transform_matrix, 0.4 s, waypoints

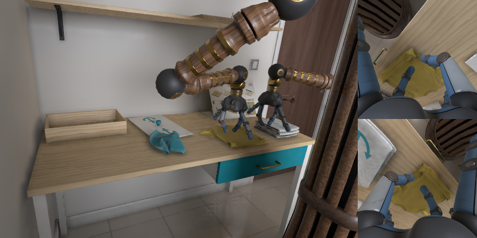R 432 -151 111, 0 0 -100, 1 100 0, 30, tips 0 -25 179, 144 0 160, 0 25 179, -146 0 157. L 434 91 97, 0 0 -100, 1 100 0, 30, tips 0 25 179, 146 0 157, 0 -24 179, -146 0 157. Base. Camera -416 814 498, 85 -42 -32, -42 -90 7
right matrix: -1.000 0.012 -0.001 0.432 0.012 1.000 0.000 -0.151 0.001 0.000 -1.000 0.111; gripper: 0.030; thumb: 0.000 -0.025 0.179; index: 0.144 0.000 0.160; middle: 0.000 0.025 0.179; ring: -0.146 0.000 0.157
left matrix: -1.000 0.008 0.000 0.434 0.008 1.000 0.002 0.091 0.000 0.002 -1.000 0.097; gripper: 0.030; thumb: 0.000 0.025 0.179; index: 0.146 0.000 0.157; middle: 0.000 -0.024 0.179; ring: -0.146 0.000 0.157
base: 0.000 0.000 0.000

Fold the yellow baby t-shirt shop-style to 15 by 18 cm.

right matrix: -1.000 0.012 0.000 0.422 0.012 1.000 0.001 -0.141 0.000 0.001 -1.000 0.047; thumb: 0.000 -0.025 0.178; index: 0.146 0.000 0.157; middle: 0.000 0.025 0.178; ring: -0.147 0.000 0.157
left matrix: -1.000 0.008 0.001 0.432 0.008 1.000 0.000 0.074 -0.001 0.000 -1.000 0.047; middle: 0.000 -0.025 0.179
